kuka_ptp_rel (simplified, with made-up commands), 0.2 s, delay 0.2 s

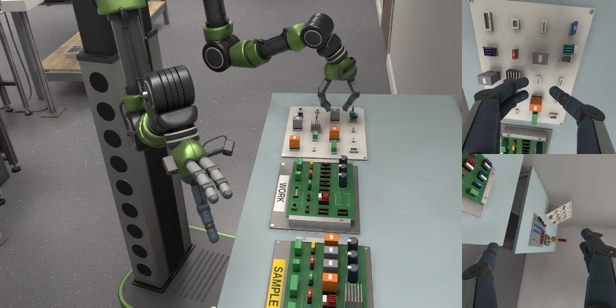R joints 44 6 129 1 -109 -1, 460 -582 257, 67 -62 -41, 30 -28 91, 126, tips 0 -75 146, 12 74 147, -12 74 147. L joints -10 -2 117 -14 -81 -159, 486 170 79, -5 -2 -100, 97 22 -5, 32, tips 0 25 145, 12 -24 147, -12 -24 146. Torso joints 693. Base. Camera 775 -1138 787, -37 75 -54, 91 40 -8

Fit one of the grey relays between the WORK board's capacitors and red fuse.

L: PTP_REL {A1 0.60, A2 -0.39, A3 -0.59, A4 0.33, A5 1.06, A6 -0.39}
L: GRIP(32.1)
